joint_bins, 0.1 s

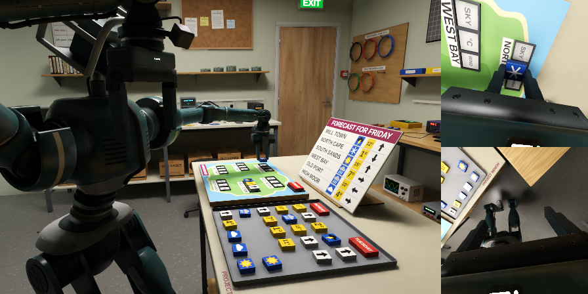R joints 152 45 -119 104 -46 100 -128, 358 -213 366, 0 0 -100, 0 -100 0, 110. L joints 110 89 -118 47 -83 84 -99, 287 749 71, 1 -2 -100, 84 54 0, 35. Torso joints 394. Base. Camera 648 -583 433, -40 89 -22, 92 40 -2

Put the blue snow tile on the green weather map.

128 128 128 128 128 128 128 255 120 123 126 116 138 125 121 62 128 128 128 128
